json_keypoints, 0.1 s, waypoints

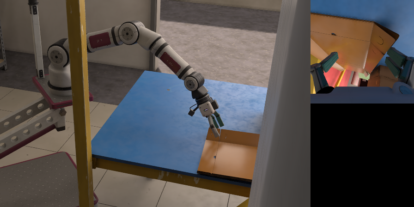R 795 -667 62, 27 -49 -83, 65 73 -22, 120. Camera -269 -1936 1062, 44 76 -47, 87 -49 3
{"arm": {"points": [763.5, -608.4, 161.8, 749.7, -717.6, 77.0, 841.0, -615.9, 46.8]}}

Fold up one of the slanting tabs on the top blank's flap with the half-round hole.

{"arm": {"points": [763.9, -609.2, 162.7, 750.6, -718.2, 77.5, 841.1, -615.7, 47.4]}}
